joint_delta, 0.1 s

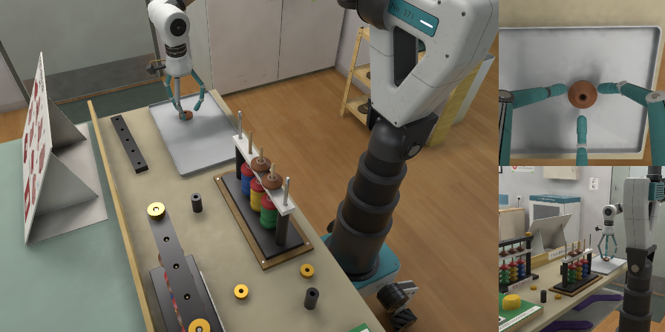R joints 69 89 -90 98 -94 68 -50, 383 -499 36, 0 0 -100, -50 -86 0, 52, tips 0 -32 200, 28 16 200, -29 17 200. Torso joints 364. Base. Camera 607 465 765, -30 -63 -71, -91 42 0

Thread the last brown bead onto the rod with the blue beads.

R487492492490496478501490t500506500i495497500m504497500 B500500500
